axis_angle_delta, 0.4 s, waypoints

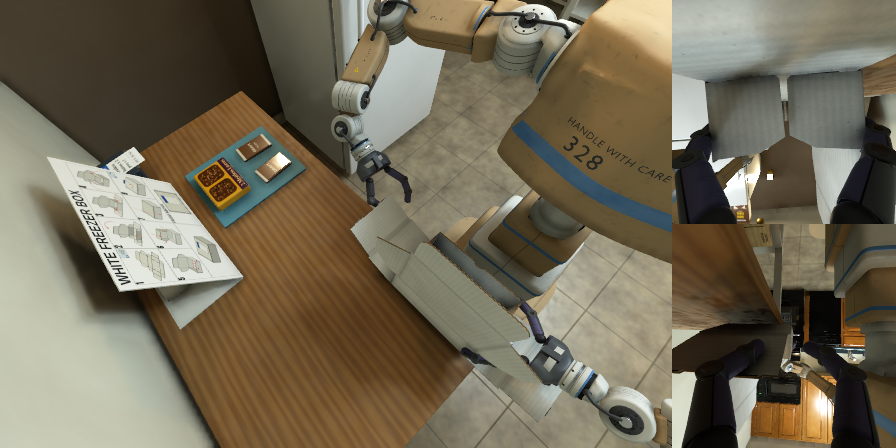R 318 -303 882, 11 88 -47, -99 12 0, 45, tips 0 -31 146, 0 31 147. L 392 29 875, 1 -93 -38, 100 -1 4, 126, tips 0 87 137, 0 -80 141. Base. Camera 667 -76 1574, -25 -38 -89, -73 67 -8

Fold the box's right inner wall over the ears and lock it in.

right position: 1.1 0.4 2.0; rotation: -0.46 -0.70 0.55 9.3; gripper: 5.9; thumb: 0.0 -1.0 -0.1; index: 0.0 0.7 0.0
left position: 0.0 -0.1 -0.1; rotation: 0.29 -0.53 -0.80 0.3; thumb: 0.0 -2.0 0.9; index: 0.0 3.3 0.8
